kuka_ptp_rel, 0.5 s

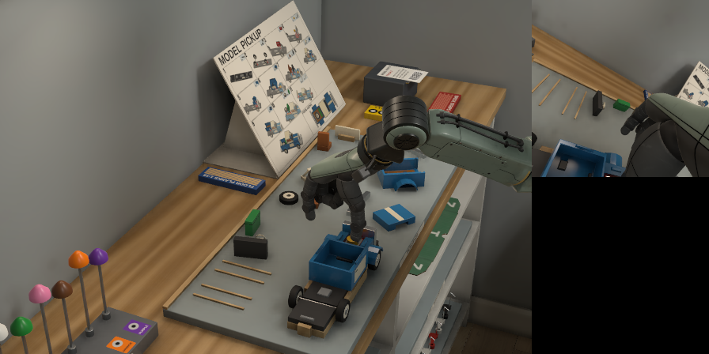R joints -46 2 113 -29 -91 46, 466 275 114, 0 0 -100, 99 -12 0, 56, tips 19 6 149, 20 108 150, 8 52 90, -13 49 80. Torso joints 743. Camera -189 1365 937, 51 -70 -50, -81 -59 -2

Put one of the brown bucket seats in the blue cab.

PTP_REL {A1 4.39, A2 2.82, A3 -4.03, A4 -3.88, A5 -3.91, A6 9.08}
GRIP(31.0)
SET_thumb({thumb_x 1.7, thumb_y 12.6, thumb_z -18.6})
SET_index({index_x 2.3, index_y -16.6, index_z -19.9})
